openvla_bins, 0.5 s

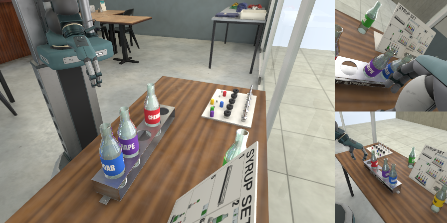R -240 -101 650, 1 85 53, 52 45 -72, 42, tips 15 18 124, 24 75 125, 7 75 125. Base. Camera 506, -1 -84 -54

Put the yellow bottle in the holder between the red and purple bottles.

128 128 128 128 128 128 111 128 128 128 128 128 128 128 128 128 197 118 68
